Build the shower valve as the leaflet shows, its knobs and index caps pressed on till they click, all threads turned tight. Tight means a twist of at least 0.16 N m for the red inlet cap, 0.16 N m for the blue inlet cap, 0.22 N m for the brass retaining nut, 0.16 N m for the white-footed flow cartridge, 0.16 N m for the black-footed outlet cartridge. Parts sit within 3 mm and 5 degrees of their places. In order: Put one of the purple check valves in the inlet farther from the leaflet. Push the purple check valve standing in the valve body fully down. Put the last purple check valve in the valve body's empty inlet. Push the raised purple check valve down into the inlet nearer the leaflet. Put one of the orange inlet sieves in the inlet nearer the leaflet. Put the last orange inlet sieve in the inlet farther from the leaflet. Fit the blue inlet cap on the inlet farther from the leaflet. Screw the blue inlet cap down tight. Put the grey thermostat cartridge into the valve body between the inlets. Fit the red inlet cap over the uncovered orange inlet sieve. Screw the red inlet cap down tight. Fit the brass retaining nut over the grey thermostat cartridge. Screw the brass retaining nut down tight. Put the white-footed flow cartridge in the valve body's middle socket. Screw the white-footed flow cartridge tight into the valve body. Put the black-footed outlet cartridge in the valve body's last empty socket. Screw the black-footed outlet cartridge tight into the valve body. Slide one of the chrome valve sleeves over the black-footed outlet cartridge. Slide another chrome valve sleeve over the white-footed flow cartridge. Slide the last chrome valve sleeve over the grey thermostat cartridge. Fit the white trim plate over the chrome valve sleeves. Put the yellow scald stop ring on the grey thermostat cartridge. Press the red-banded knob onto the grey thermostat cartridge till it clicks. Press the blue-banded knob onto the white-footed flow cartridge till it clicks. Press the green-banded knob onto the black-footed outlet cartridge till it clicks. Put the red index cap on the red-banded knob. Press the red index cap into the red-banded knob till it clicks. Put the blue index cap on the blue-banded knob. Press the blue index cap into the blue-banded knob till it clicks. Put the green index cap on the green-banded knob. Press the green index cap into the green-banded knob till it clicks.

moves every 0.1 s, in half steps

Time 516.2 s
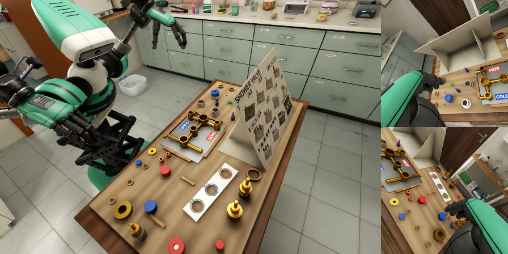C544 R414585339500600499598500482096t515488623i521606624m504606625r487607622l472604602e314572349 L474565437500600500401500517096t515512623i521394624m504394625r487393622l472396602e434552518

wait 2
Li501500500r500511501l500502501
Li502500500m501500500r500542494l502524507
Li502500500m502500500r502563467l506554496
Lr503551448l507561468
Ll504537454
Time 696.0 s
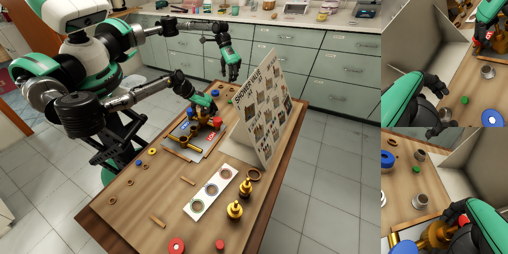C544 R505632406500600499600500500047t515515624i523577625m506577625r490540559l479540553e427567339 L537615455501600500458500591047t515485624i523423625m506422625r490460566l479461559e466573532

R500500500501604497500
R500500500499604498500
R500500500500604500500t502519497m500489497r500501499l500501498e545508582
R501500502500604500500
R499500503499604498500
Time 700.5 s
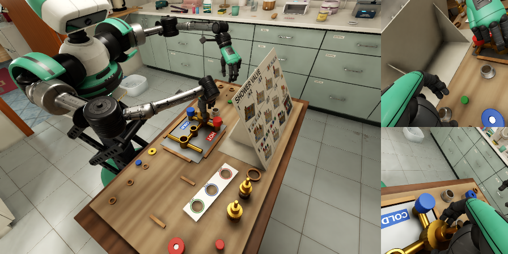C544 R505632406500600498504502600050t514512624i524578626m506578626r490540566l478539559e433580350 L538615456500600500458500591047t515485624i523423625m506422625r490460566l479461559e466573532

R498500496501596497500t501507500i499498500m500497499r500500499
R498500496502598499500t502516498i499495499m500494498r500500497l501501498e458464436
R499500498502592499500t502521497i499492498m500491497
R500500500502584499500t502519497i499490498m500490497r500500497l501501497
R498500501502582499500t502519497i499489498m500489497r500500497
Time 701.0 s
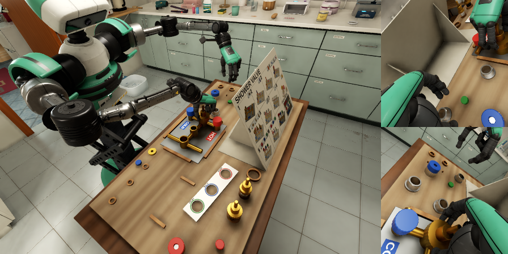C544 R505632406500600498577501564047t514515624i524578625m506577625r490540563l479540557e424571336 L537615455501600500458500591047t515485624i523423625m506422625r490460566l479461559e466573532

R498500501502582499500r500500497l500500498e500478500
R499500503502582499500r500500497l500500498
R499500503502590499500m500490498r500500497l500500498
R501500502500598500500
R501500502500602500500t504519497i498491499r500501497l500501498e541498557
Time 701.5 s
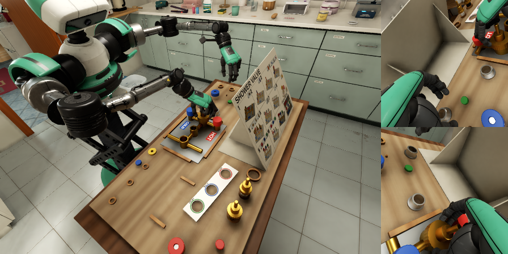C544 R505632406500600500599500488046t513515624i524576625m506577625r490540559l479540554e428568340 L537615455501600500458500591047t515485624i523423625m506422625r490460566l479461559e466573532

R501500502499604498500
R501500502499604498500e547506581
R501500502500604500500r500501499l500501498
R501500502501604502500
R501500502501604502500e531520594
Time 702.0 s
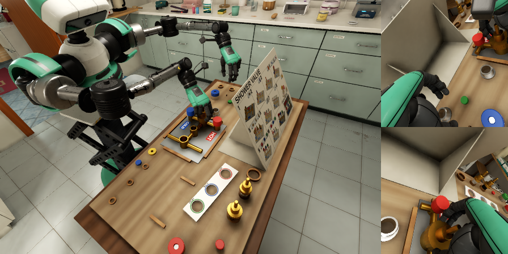C544 R505632406501600500549499413046t513515624i524576625m505576625r490541556l478542551e438571360 L537614455501600500458500591047t515485624i523423625m506422625r490460566l479461559e466573532

R501498502498606501500t505520497r499502499
R501498502498602501500
R501498502501570502500
R501498502501530502500
hold
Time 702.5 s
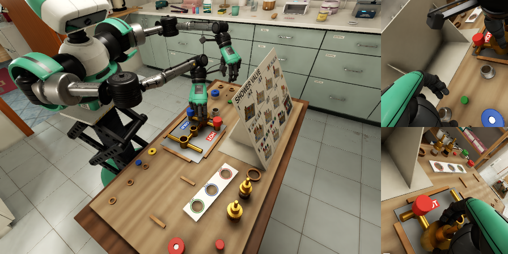C544 R505632406501600499491499400046t512515624i523576625m505577626r490543556l478542551e442576378 L537615455501600500458500591047t515485624i523423625m506422625r490460566l479461559e466573532

hold
R500500500500500500500t507520497
hold
hold
hold
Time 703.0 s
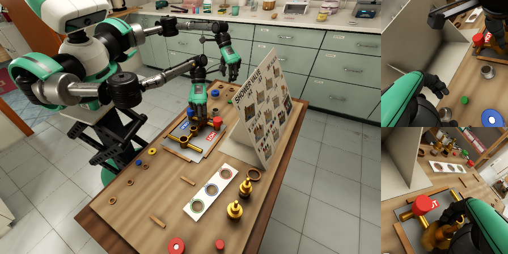C544 R505632406502600498491499400046t514515624i524576625m505577626r490543556l478542551e442576378 L537614455501600500458500591047t515485624i523423625m506422625r490460566l479461559e466573532

Rt506519497
R503500501t503509499i499496500m500495499
R503500501501492502500t499500500i500501500m500501500
R503500501501458502500t500499500
R503500501501420502500t500498500i500501500m500501500
R500500500499398503500t501498500i500502500m500501500e483474412
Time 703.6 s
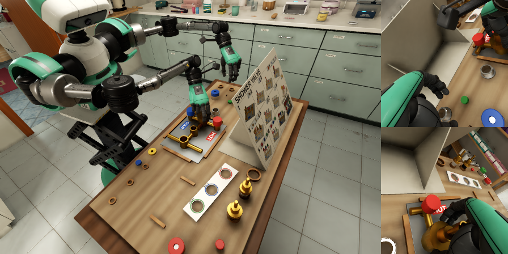C544 R505632406502600499530499405051t513513624i523579626m505579626r490543556l478542551e441574370 L538615455500600500458500591047t515485624i523423625m506422625r490460566l479461559e466573532

R498500501499394503500t500497500i500503500m500502500
R496500500499394503500t501496500i500505500m501505500r500499502l500499501e470476412
R496498500499394503500r500498506l501498505
R497500499499394503500r500499504l500498504e457488417
R500500500501394502500t501500500r501497504l501499506
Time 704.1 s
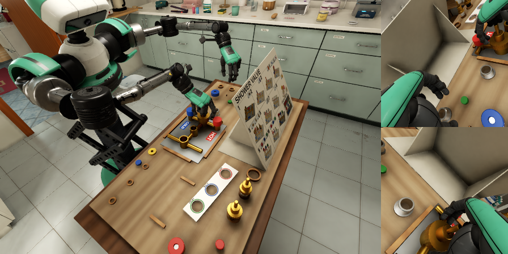C544 R504632406501600498593499462059t514509624i523583626m505581626r490541560l478540554e432569347 L537614455501600500458500591047t515485624i523423625m506422625r490460566l479461559e466573532

R502502499501394502500t501501500m502503500r501498504e455498435
R502502499501396502500l501499504
R500498500503406501500t500501500r500500502l500500502e474494468
R499500498503414501500r499500502l500500501
R503498496501418502500m499500500r499501501
